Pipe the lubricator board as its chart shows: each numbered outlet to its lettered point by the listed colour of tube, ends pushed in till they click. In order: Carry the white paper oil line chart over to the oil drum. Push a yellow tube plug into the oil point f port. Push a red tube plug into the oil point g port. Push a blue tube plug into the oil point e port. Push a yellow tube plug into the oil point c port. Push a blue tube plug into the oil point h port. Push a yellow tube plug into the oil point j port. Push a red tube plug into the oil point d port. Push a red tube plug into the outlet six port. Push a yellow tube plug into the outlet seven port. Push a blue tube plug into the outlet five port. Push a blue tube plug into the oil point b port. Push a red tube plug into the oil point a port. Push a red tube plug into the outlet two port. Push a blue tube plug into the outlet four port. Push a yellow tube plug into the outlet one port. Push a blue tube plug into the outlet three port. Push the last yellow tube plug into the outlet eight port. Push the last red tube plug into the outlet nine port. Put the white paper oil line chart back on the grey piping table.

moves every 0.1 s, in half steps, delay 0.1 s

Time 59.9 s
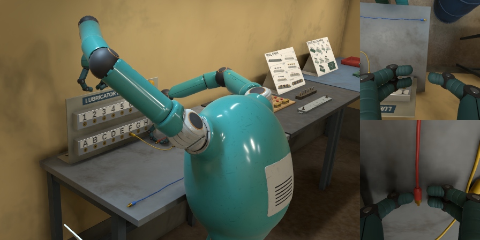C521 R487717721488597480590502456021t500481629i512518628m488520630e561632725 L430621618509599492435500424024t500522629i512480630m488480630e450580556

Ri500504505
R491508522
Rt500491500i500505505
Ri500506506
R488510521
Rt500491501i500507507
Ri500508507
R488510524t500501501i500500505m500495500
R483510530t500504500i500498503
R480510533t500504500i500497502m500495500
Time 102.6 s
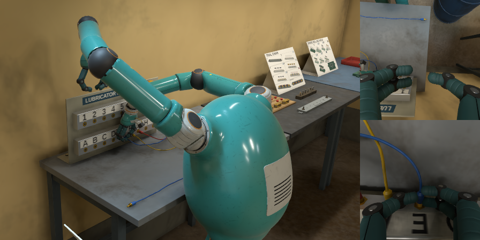C521 R448703695481597513444500417004t500489630i512510630m488510632e531630706 L429621619509599492435500424024t500522629i512480630m488480630e450580556

R503500500t500517487i500489493m500483489
R500500503t500507494i500497497m500493494
Rt500495500i500505500m500504498
R500498503t500492501i500508501m500507499
Rt500491501i500508501m500508499
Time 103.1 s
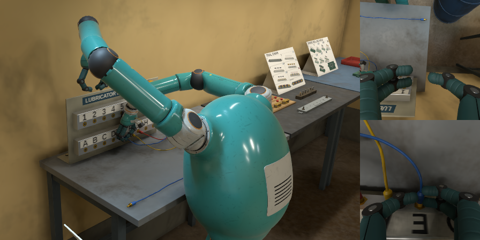C521 R448703696481597513444500417009t500487629i512512629m488513630e531630705 L429621619509599492435500424024t500522629i512480630m488480630e450580556

R498500501t500495500m500506500
Ri500502501m500502501
Rt500498500m500500501
Ri500499500m500499500
hold
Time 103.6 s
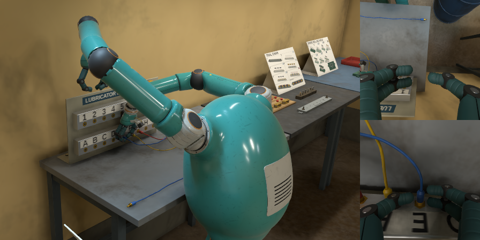C521 R448702696481597513444500417020t500481629i512519631m488519631e530630705 L429621619509599492435500424024t500522629i512480630m488480630e450580556

hold
hold
hold
Rt500498501
hold
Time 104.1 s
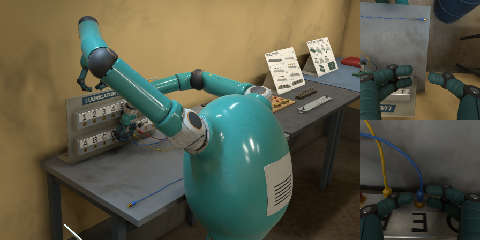C521 R448702696481597513444500417020t500481629i512518631m488518630e530630705 L429621619509599492435500424024t500522629i512480630m488480630e450580556

hold
hold
Rt500498502
hold
hold
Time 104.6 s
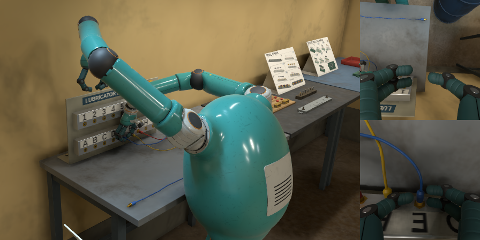C521 R448702696481597513444500417020t500481630i512518631m488518630e530630705 L429621619509599492435500424024t500522629i512480630m488480630e450580556

hold
hold
hold
Rt500498500
hold
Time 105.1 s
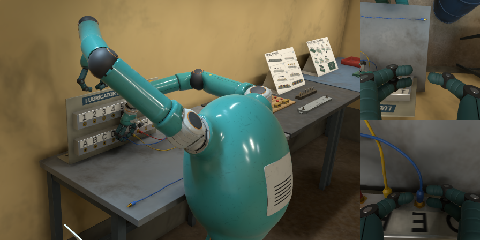C521 R448702696481597513444500417020t500481630i512518631m488518630e530630705 L429621619509599492435500424024t500522629i512480630m488480630e450580556

hold
hold
hold
hold
hold
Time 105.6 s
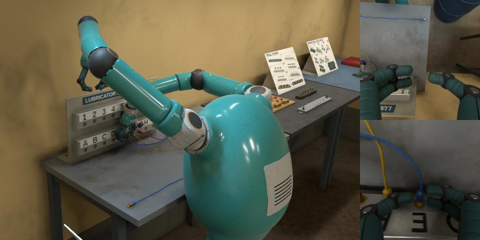C521 R448702696481597513444500417020t500481629i512518631m488518630e530630705 L429621619509599492435500424024t500522629i512480630m488480630e450580556

hold
hold
hold
hold
hold
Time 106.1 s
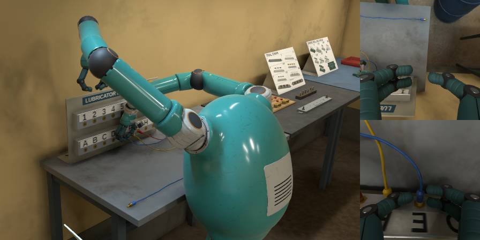C521 R448702696481597513444500417020t500481629i512518631m488518630e530630705 L429621619509599492435500424024t500522629i512480630m488480630e450580556

hold
hold
hold
hold
hold
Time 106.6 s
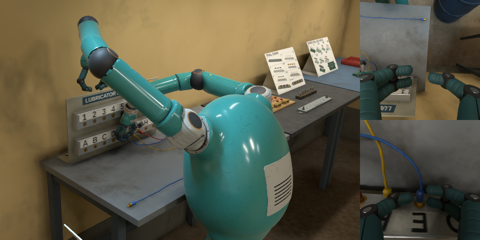C521 R448702696481597513444500417020t500481629i512518631m488518630e530630705 L429621619509599492435500424024t500522629i512480630m488480630e450580556

hold
hold
hold
hold
hold
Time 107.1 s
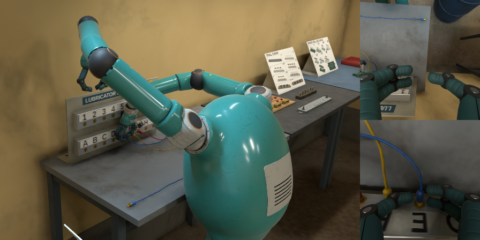C521 R448702696481597513444500417020t500481629i512518631m488518630e530630705 L429621619509599492435500424024t500522629i512480630m488480630e450580556

hold
hold
hold
hold
hold
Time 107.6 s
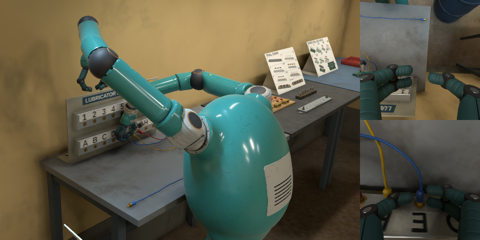C521 R448702696481597513444500417020t500481629i512518631m488518630e530630705 L429621619509599492435500424024t500522629i512480630m488480630e450580556

hold
hold
hold
hold
hold
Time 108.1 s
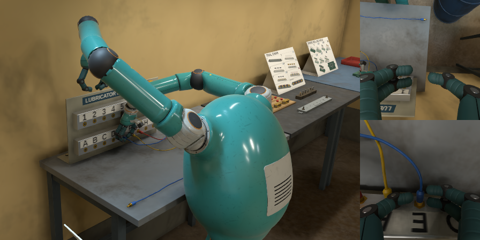C521 R448702696481597513444500417020t500481629i512518631m488518630e530630705 L429621619509599492435500424024t500522629i512480630m488480630e450580556

hold
hold
hold
hold
hold
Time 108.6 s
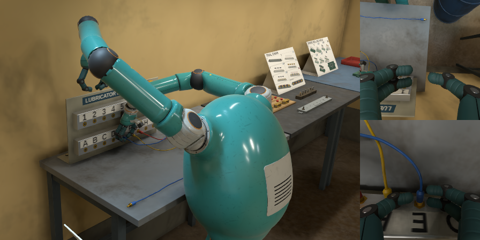C521 R448702696481597513444500417020t500481629i512518631m488518630e530630705 L429621619509599492435500424024t500522629i512480630m488480630e450580556

hold
hold
hold
hold
hold
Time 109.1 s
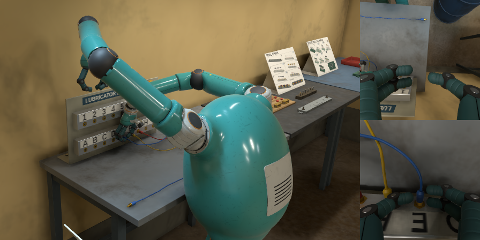C521 R448702696481597513444500417020t500481629i512518631m488518630e530630705 L429621619509599492435500424024t500522629i512480630m488480630e450580556

hold
hold
hold
hold
hold
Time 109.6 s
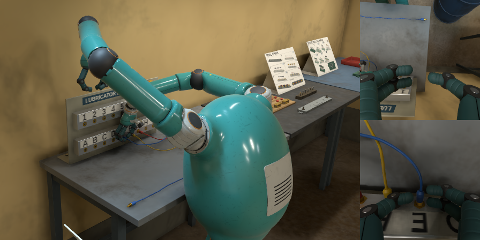C521 R448702696481597513444500417020t500481629i512518631m488518630e530630705 L429621619509599492435500424024t500522629i512480630m488480630e450580556

hold
hold
hold
R520488490499498498500t500496501i500502500m500502500
R540476480499494498500e527470522
